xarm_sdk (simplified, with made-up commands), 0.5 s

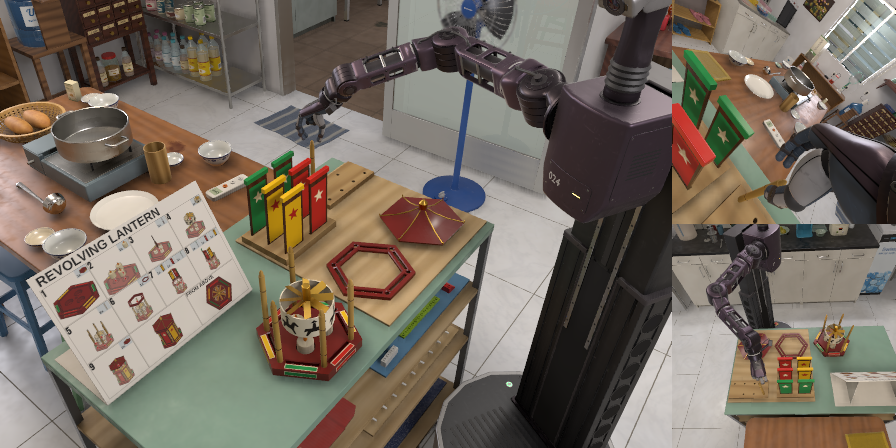R 403 -631 229, 0 0 -100, 67 -74 -1, 30, tips 13 18 104, 20 60 105, 5 60 106, -8 34 55, -18 33 50. Base. Camera 894 700 1049, -30 -72 -62, -92 39 0
arm.set_servo_cartesian([403.3, -631.1, 228.7, -179.7, 0.0, 42.4])
arm.set_gripper_position(312)
arm.move_thumb(12.8, 17.9, 104.5)
arm.move_index(20.3, 59.9, 105.0)
arm.move_middle(5.4, 60.3, 105.5)
arm.move_ring(-7.9, 33.8, 55.2)
arm.move_little(-17.6, 32.7, 50.1)
base.move(0.0, 0.0, 0.0)

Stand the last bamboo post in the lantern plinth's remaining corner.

arm.set_servo_cartesian([390.9, -664.8, 212.2, -180.2, 0.1, 40.0])
arm.set_gripper_position(310)
arm.move_thumb(12.9, 18.0, 104.5)
arm.move_index(20.3, 59.8, 105.0)
arm.move_middle(5.4, 60.2, 105.5)
arm.move_ring(-7.9, 34.2, 54.7)
arm.move_little(-17.2, 33.1, 49.4)
base.move(0.1, -0.1, 0.0)
